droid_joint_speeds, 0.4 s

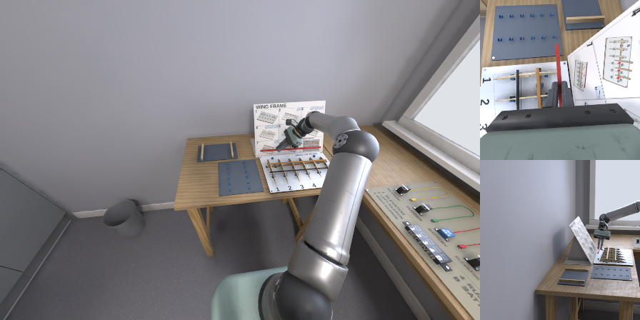R joints 41 54 30 64 12 73 65, 657 -154 945, 10 59 -80, 99 -3 9, 7. Torso joints 484. Base. Camera 14 140 1500, 72 -9 -69, -12 -99 0

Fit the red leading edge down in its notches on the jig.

[-0.03, 0.21, -0.11, -0.24, -0.06, 0.19, 0.04, 1.00, 0.000, 0.000, 0.000, 0.000]
